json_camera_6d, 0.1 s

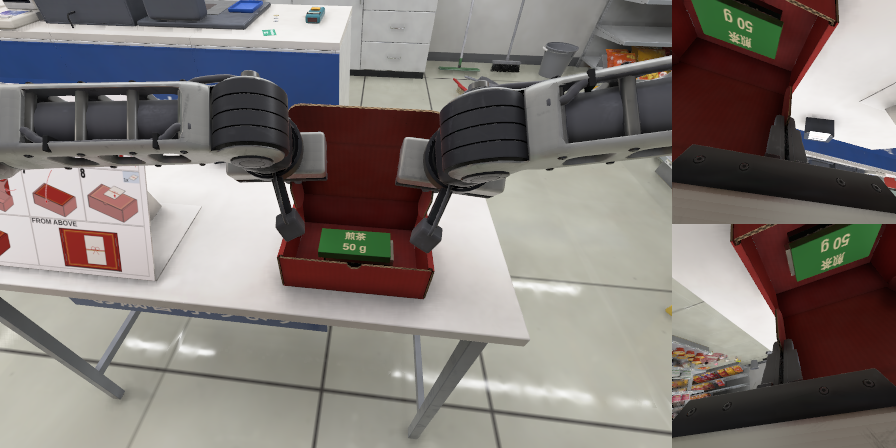R 137 -57 466, 10 6 99, -98 -16 11, 2. L -64 -71 481, 4 6 100, -100 2 3, 2. Base. Head 6 45. Camera 1260, 0 -71 -71
{"right": {"position": [0.137, -0.057, 0.466], "rotation": [-0.162, 0.986, -0.042, -0.982, -0.157, 0.109], "gripper": 0.002}, "left": {"position": [-0.064, -0.071, 0.481], "rotation": [0.017, 0.998, -0.061, -0.999, 0.019, 0.035], "gripper": 0.002}, "base": [0.000, 0.000, 0.000], "head": [0.104, 0.787]}

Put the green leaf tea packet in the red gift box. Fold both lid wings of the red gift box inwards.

{"right": {"position": [0.137, -0.034, 0.473], "rotation": [-0.140, 0.985, 0.096, -0.985, -0.149, 0.091], "gripper": 0.000}, "left": {"position": [-0.066, -0.048, 0.488], "rotation": [0.012, 0.996, 0.088, -0.999, 0.008, 0.053], "gripper": 0.000}, "base": [0.000, 0.000, 0.000], "head": [0.103, 0.787]}
